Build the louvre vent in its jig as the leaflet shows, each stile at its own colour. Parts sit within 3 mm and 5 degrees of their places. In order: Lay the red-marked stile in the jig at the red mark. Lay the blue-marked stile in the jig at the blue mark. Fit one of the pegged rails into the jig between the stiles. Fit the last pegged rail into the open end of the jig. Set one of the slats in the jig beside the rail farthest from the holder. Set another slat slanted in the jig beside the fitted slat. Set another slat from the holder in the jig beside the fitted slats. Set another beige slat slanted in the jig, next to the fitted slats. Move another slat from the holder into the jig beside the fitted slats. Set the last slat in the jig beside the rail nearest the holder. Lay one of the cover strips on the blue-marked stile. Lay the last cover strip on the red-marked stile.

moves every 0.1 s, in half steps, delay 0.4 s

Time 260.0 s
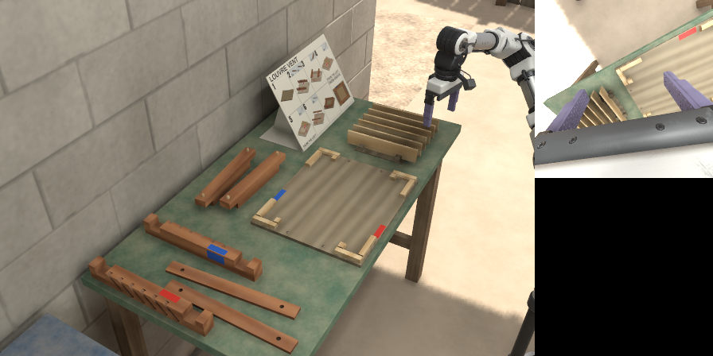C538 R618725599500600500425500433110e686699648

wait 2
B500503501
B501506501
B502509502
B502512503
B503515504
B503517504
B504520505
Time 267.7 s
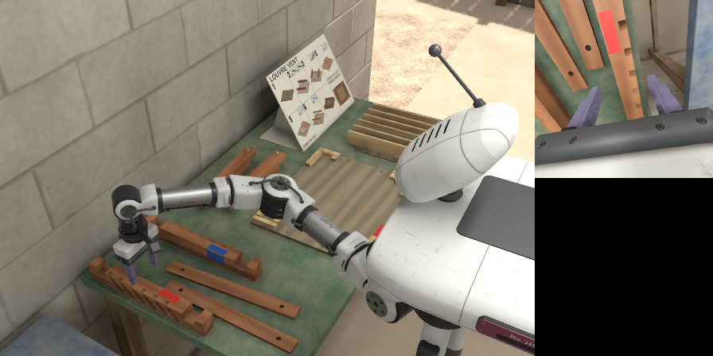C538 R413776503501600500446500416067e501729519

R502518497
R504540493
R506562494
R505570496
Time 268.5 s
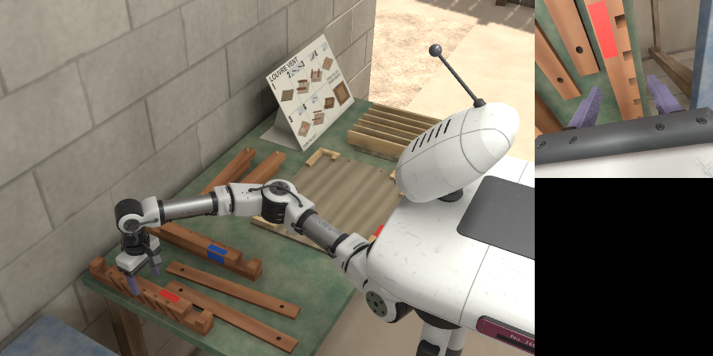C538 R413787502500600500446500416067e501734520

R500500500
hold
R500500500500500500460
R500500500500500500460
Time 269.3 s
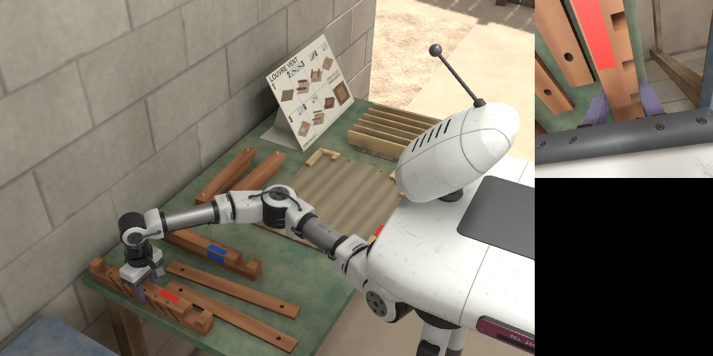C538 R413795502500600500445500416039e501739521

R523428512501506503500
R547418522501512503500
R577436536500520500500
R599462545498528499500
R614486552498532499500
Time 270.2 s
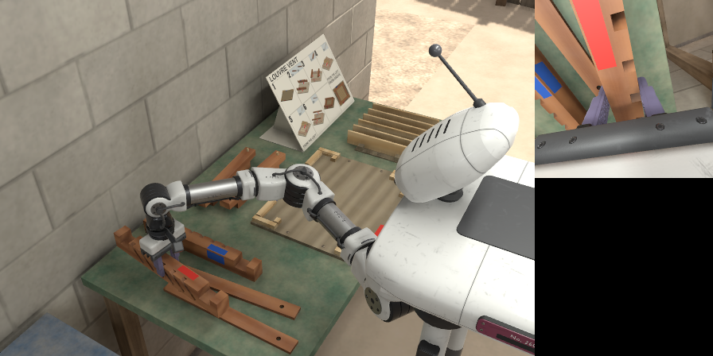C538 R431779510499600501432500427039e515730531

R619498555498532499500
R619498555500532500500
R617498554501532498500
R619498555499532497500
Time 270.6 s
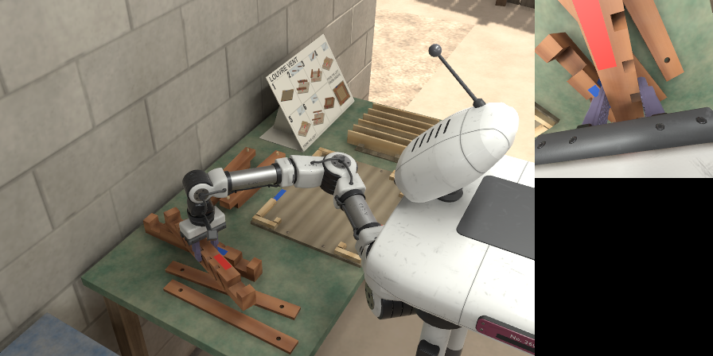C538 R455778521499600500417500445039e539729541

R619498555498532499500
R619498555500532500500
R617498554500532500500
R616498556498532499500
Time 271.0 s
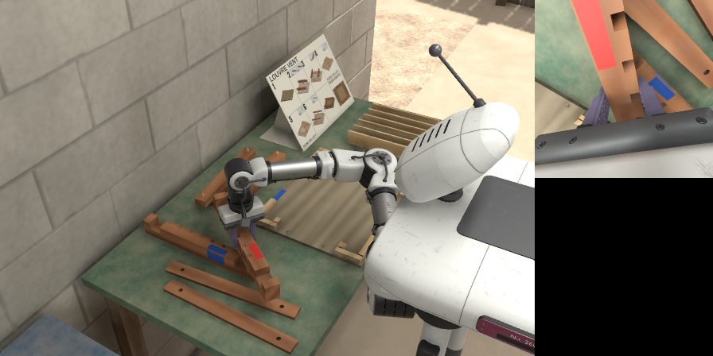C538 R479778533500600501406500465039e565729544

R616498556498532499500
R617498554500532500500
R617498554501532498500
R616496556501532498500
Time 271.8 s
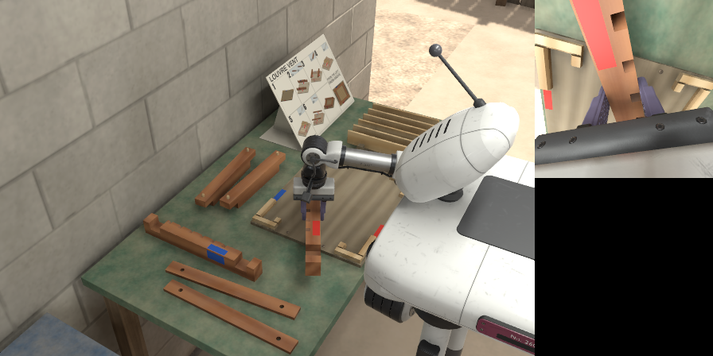C538 R529778555500600500401500511039e611732529

R614498555501530498500
R609502552500530500500
R599510545500526500500
R570520532501520498500
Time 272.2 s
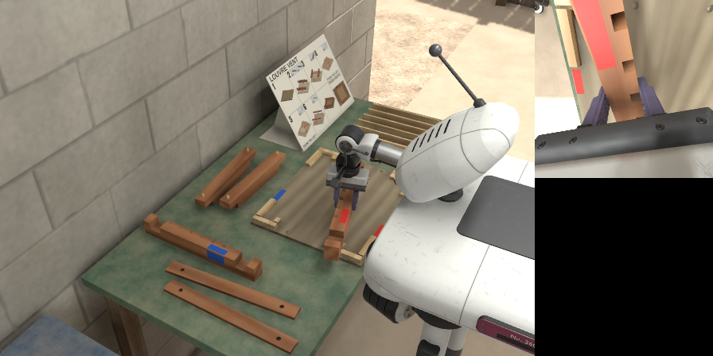C538 R553778566500600500406500533039e626734518

R541524521501512498500
R517516511
R505504503
hold
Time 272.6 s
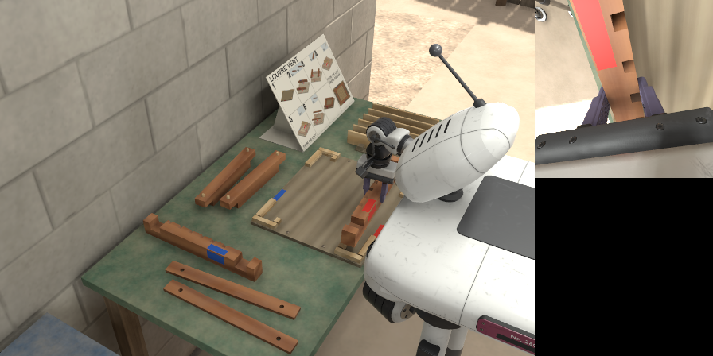C538 R575780576500600500414500552039e633735510

hold
R498510499
R497520501
R497528501
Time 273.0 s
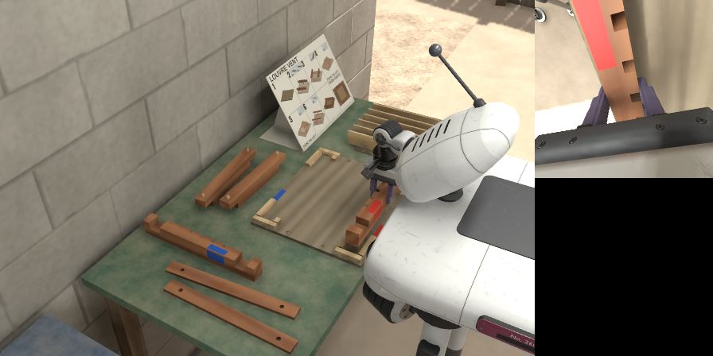C538 R578783578500600500416500555039e634737508

R497526501
R497522501
R500518500
R500516500
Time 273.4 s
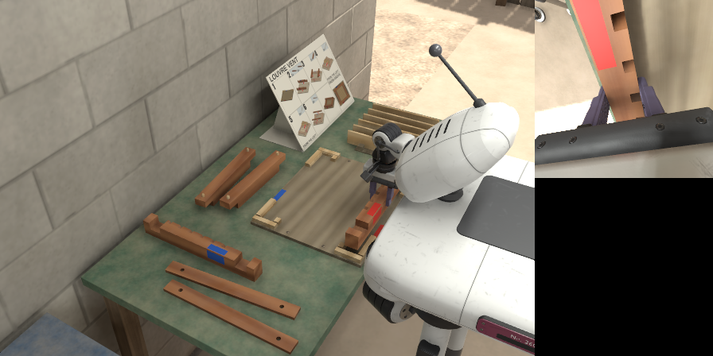C538 R578786578500600500416500555039e634738508

R501516498
R499510497
hold
hold
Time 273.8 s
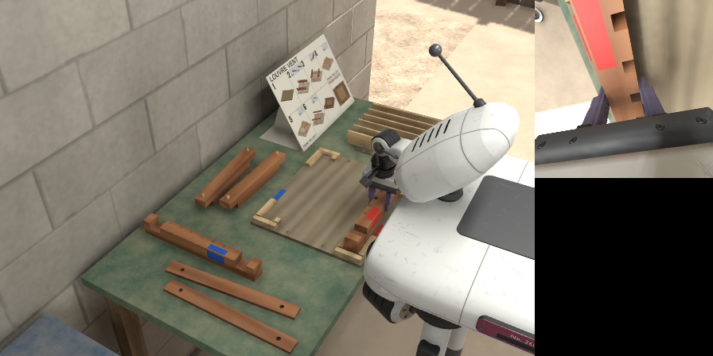C538 R578791578500600500416500554040e634741509

R500498500500500500500
hold
hold
hold
R500500500500500500516
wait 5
R500494500
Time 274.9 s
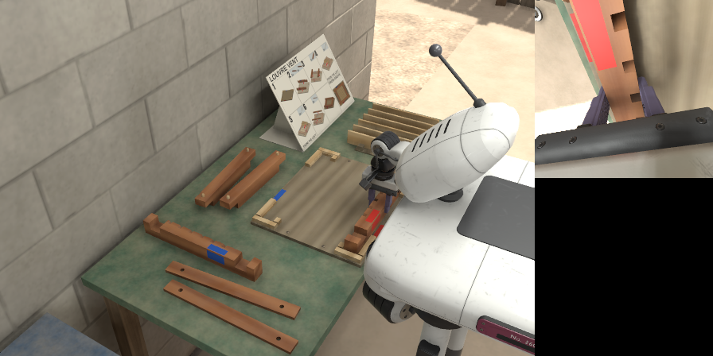C538 R578792578501600501416500554040e634741508

R500476500499500502500
R488458497499496502500
R461448490500488500500
R431452483498478499500
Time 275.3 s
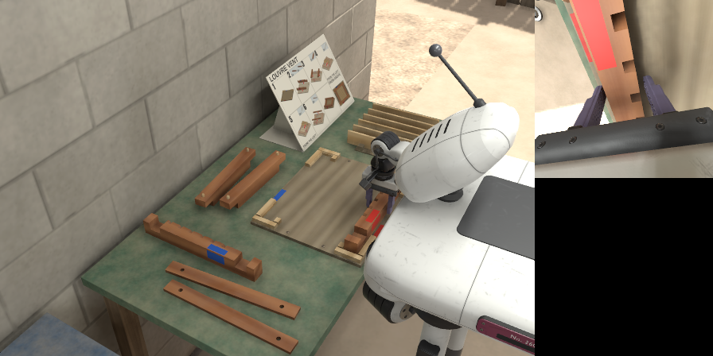C538 R578792578501600501416500555056e634741508

R404468476498468499500
R388484472500462500503
R381490471500460500500
R380492470500460500500
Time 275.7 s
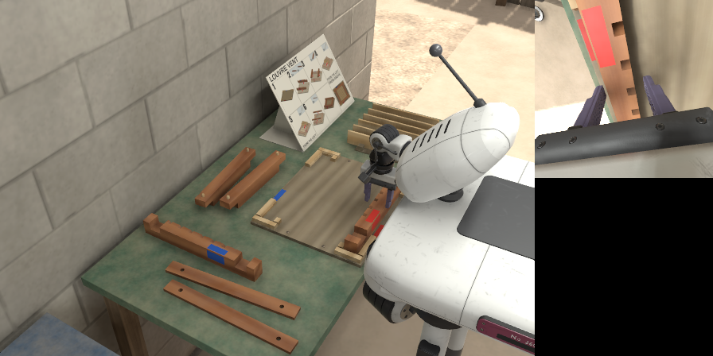C538 R575785577500600501414500551056e633738510

R380492470500460500500
R380492470499460502500
R379492471499458502500
R379492471500460500500
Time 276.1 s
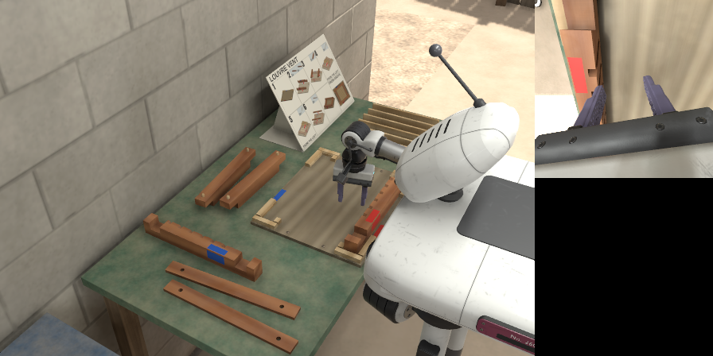C538 R553780572501600500404501528056e624735519

R380492470500460500500
R381492471499460502503
R381494471501460503500
R380494470502460501504
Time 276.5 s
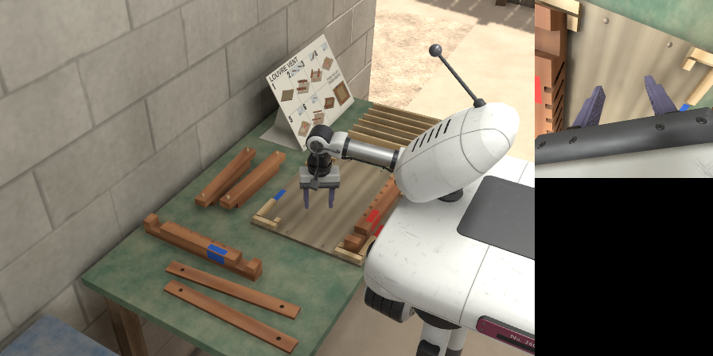C538 R527778566500600500400500499059e609733531

R380492470500458500500
R379490471500460500500
R379492471502460501500
R380492470502460501500
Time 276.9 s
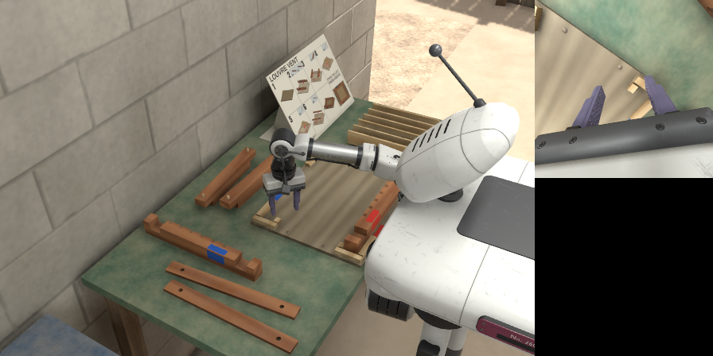C538 R506777561500600500404500474059e589732540

R381494471499460502500
R385496473499460502503
R391502474502464501500
R408508478502470501500
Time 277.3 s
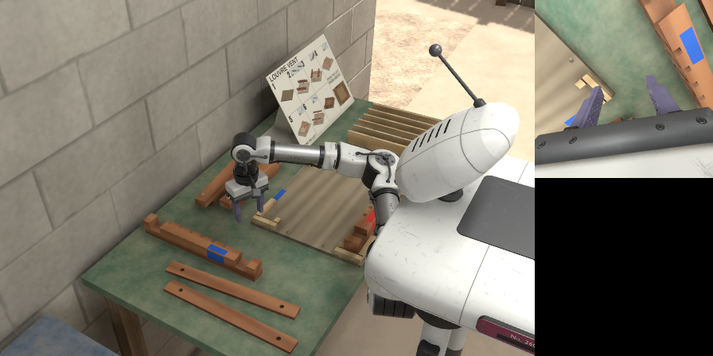C538 R477775555501600500417501444063e565730544

R437518484502478501500
R465524492502488501500
R485516498
hold
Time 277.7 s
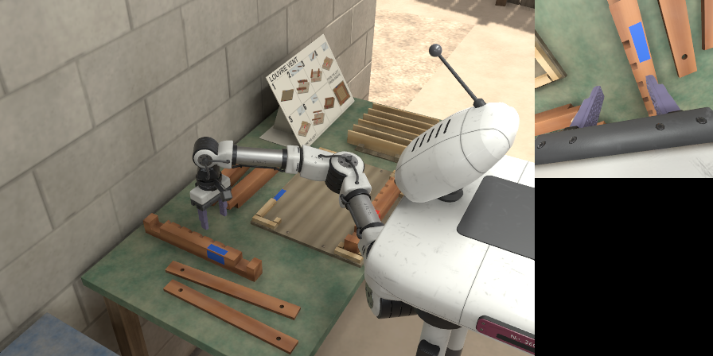C538 R453774549501600500437500423063e541730541

hold
hold
hold
R502520501
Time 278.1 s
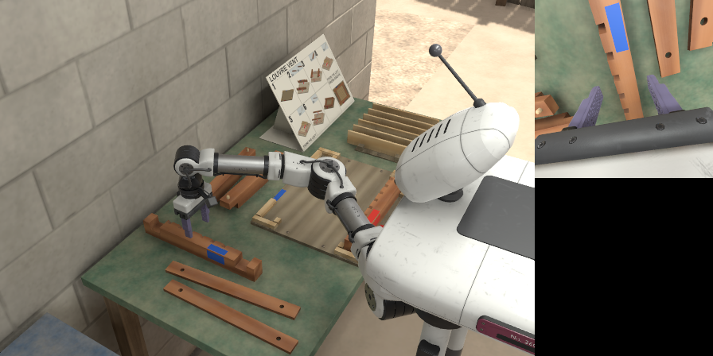C538 R443778547500600500445501416066e532732539

R502540501
R502562501
R500568500
R500562500
R500546500499498502460
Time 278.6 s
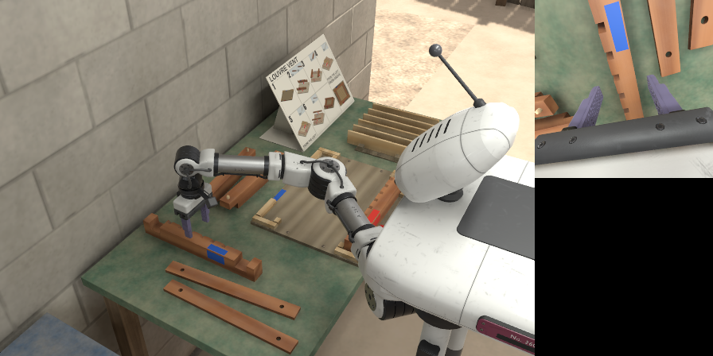C538 R443778547500600501445501417066e532732539

R500524500499498502460
R500508500500500500460
R500502500500500500460
R501500498500500500460
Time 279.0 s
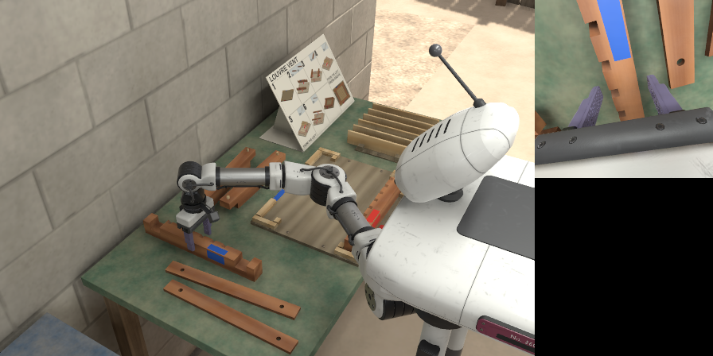C538 R444792547500600501445501417066e533739540

R500500500500500500490
R502496501500500500490
R505478503500504500490
R514454504500510500500
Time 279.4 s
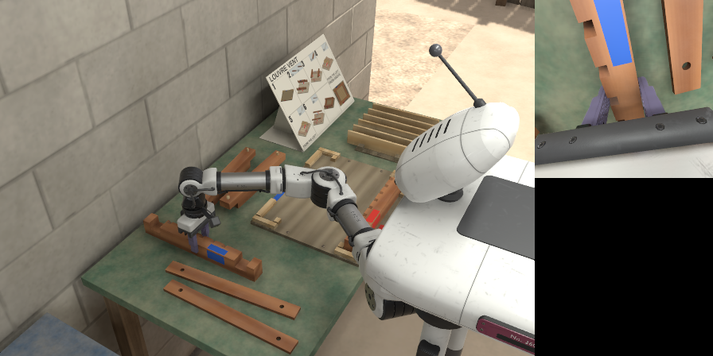C538 R444795547500600500445500416039e534740541

R539432513500528500500
R568422524500544500500
R586426532500556500500
R586434532500556500500
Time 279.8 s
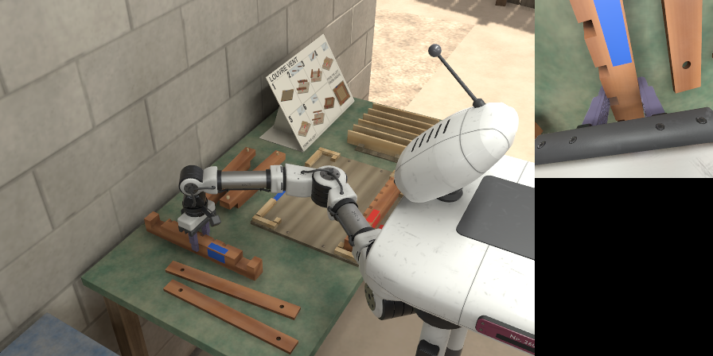C538 R444793547500600500444500417039e534740541

R570450527498546499500
R548464518498532499500
R525480509500516500500
R508490503500506500500
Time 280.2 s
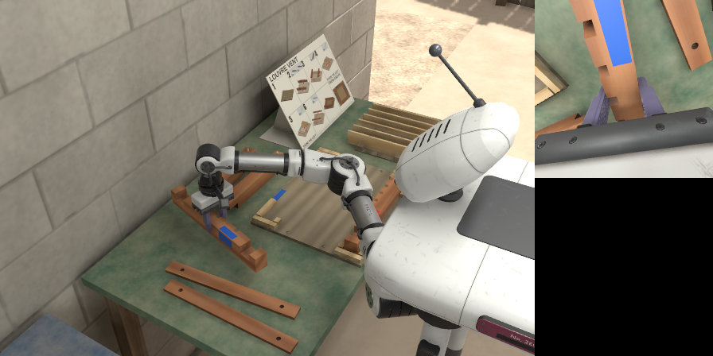C538 R458779552500600501420500440040e545732543

hold
R500498500
hold
B502496500
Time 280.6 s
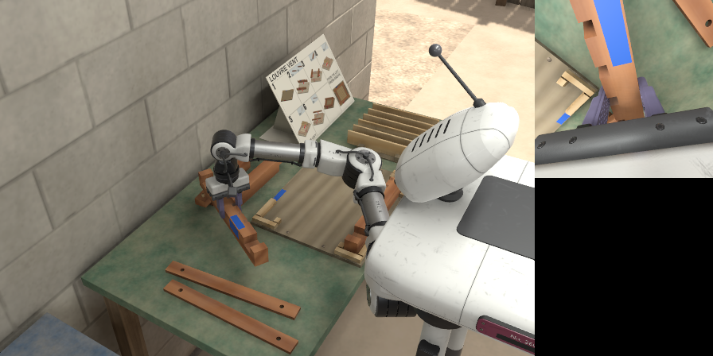C538 R467773555500600500410500457040e555728543

B504489500
B508481499
B511475499
B513469499
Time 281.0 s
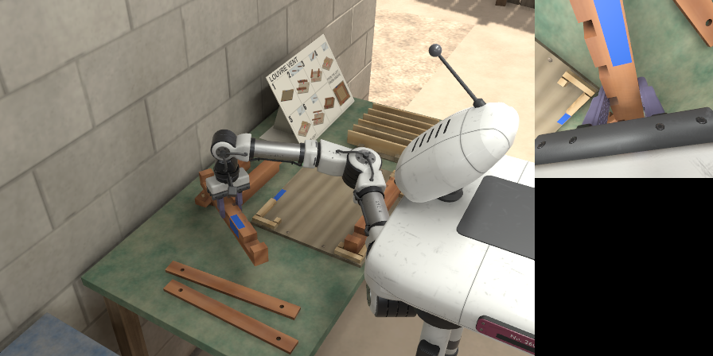C538 R467772555500600500410500457040e555728543

B515464499
B516461499
B517459499
B517459499
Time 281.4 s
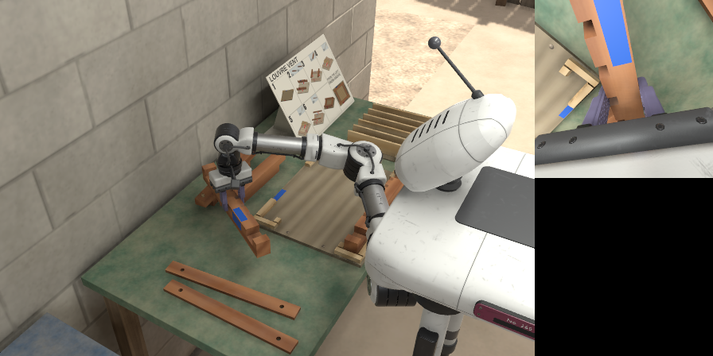C538 R469772564500600500410500457040e557728551

B516461499
B515465499
B513469499
B511475499
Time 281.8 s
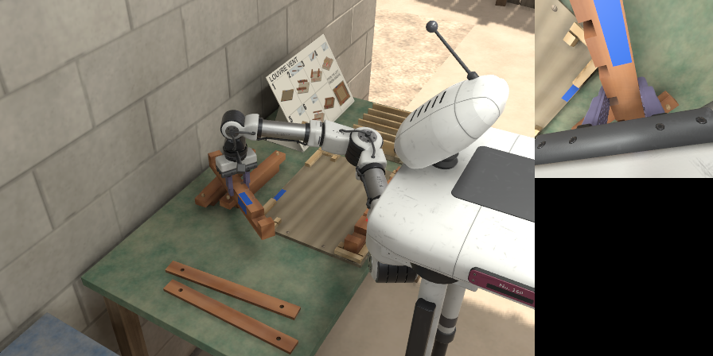C538 R472773582500600500409500458040e560728567

B508482500
B504490500
hold
hold
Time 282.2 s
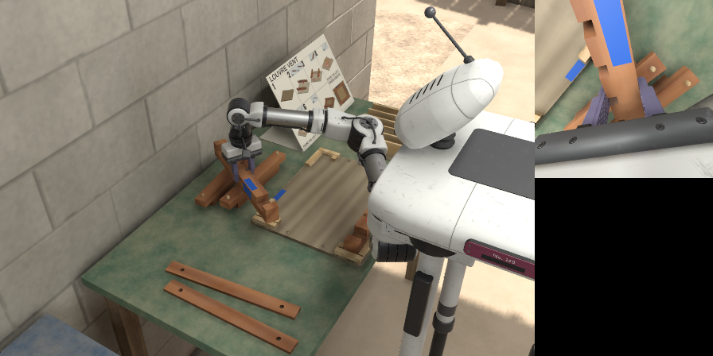C538 R475773598500600500409500458040e563728584

hold
hold
hold
hold
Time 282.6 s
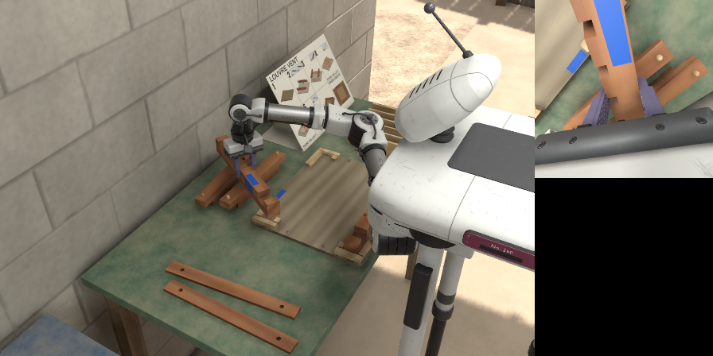C538 R476773602500600500409500458040e564728589

hold
R516500505500510500500
R535502512500524500500
R558504520500540500500
R574506525500550500500
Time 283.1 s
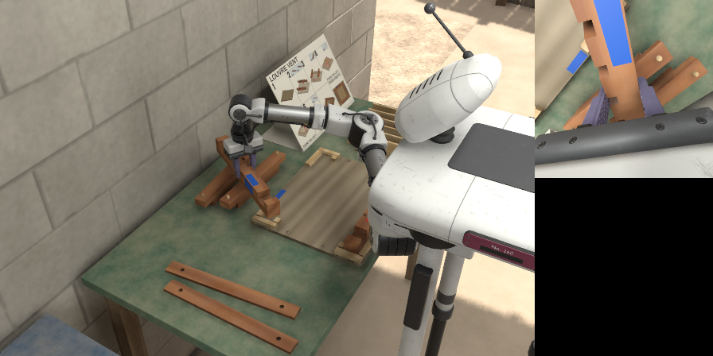C538 R476773602500600500409500458040e564728589

R586508528500556500500
R592508529500560500500
R594510531500562500500
R591510531498562499500
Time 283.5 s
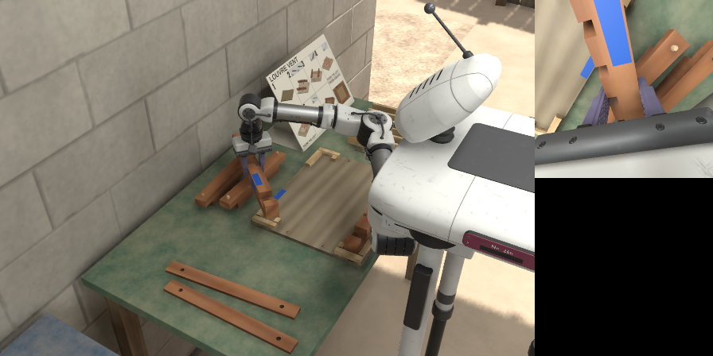C538 R485774605500600500402500478040e570728589

R585516530498558499500
R576520526500550500500
R557526519500536500500
R534528510500522500500
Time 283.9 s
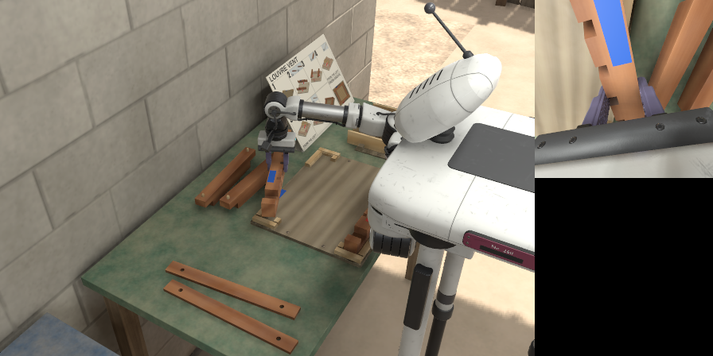C538 R504776611500600500402500522040e588728588

R514518504500510500500
hold
hold
R500498500
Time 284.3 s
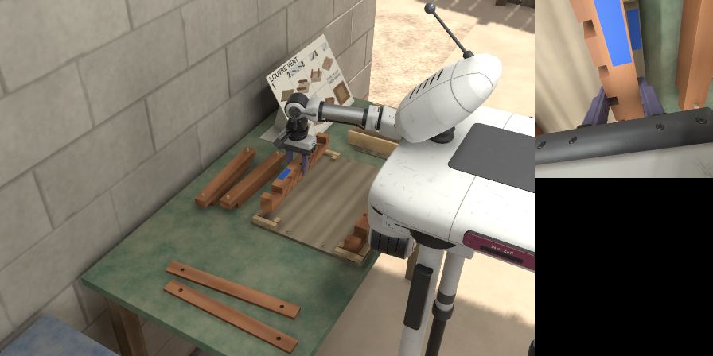C538 R518781616500600500415500552040e601729584

R500500500
R500510500
R501520503501500498500
R501526503
R499524502
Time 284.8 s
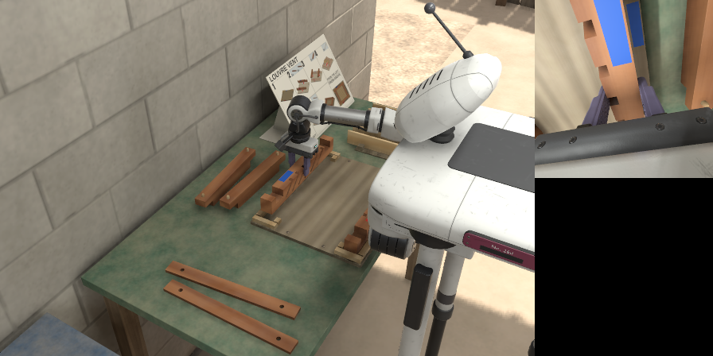C538 R519783616500600500416500554040e603731584

R500522500
R500518500
R500516500
R500514500
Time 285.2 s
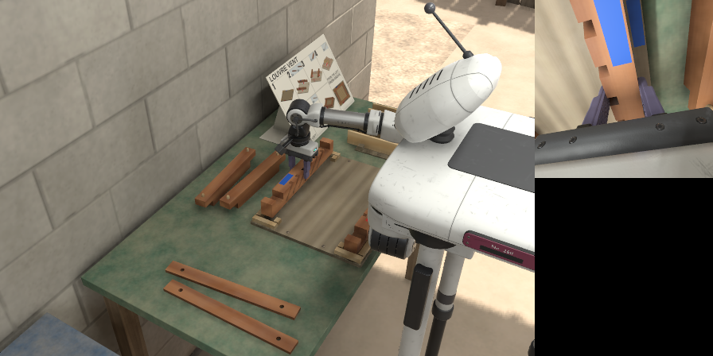C538 R519787616501600500416501554040e602732584

R500508500
hold
hold
R500498500
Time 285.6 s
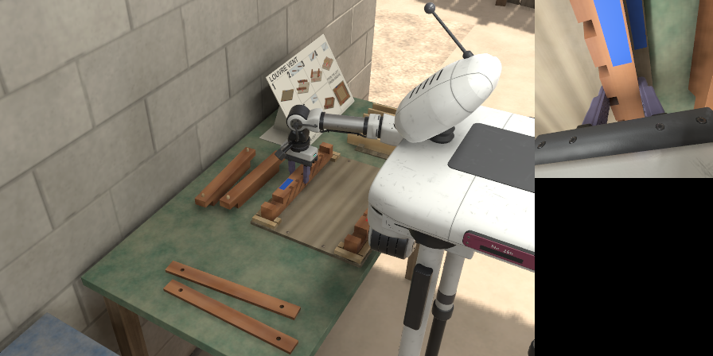C538 R519792616501600500416501554040e603734584

hold
hold
hold
R500500500500500500516
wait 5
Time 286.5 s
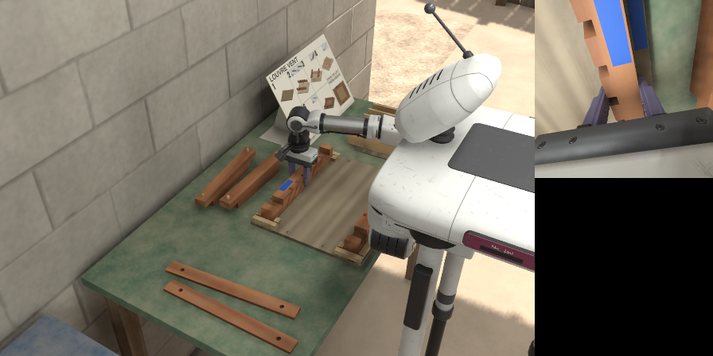C538 R519792616501600500416501554040e603735584

R500492500
R500472500
R489450503
R462434507500502500503
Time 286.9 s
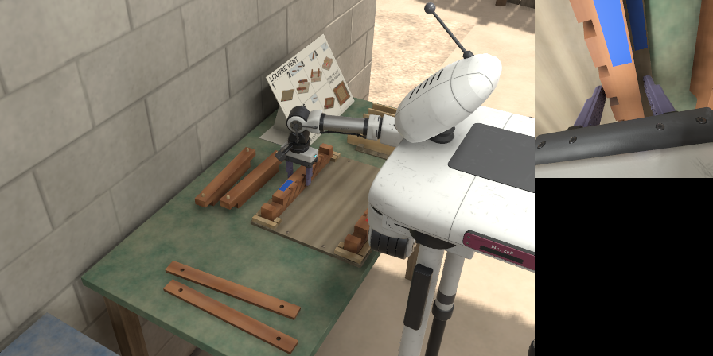C538 R519792616501600500416501554056e603735584

R430430513500502500506
R403436520500502500500
R389446523500502500503
R388456524500504500500
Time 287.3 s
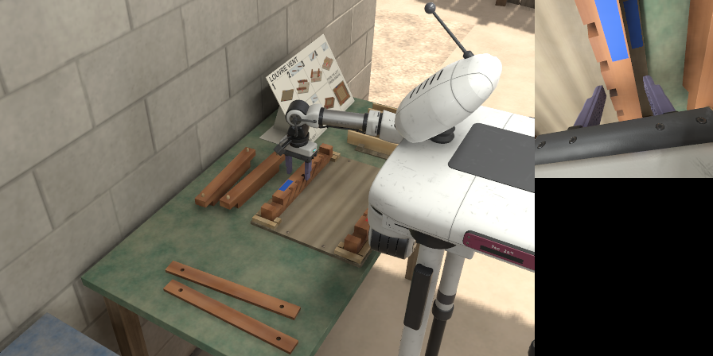C538 R517785617501600501416500555056e602732584

R400472520
R427496515502502501500
R456510510
R482510506
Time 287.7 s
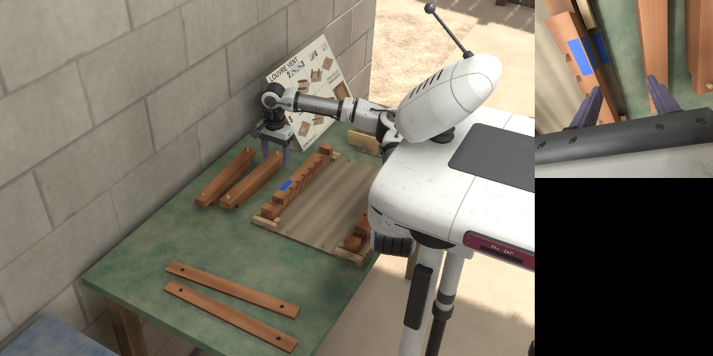C538 R500774621501600500417501556064e583726588

hold
hold
hold
R500520500
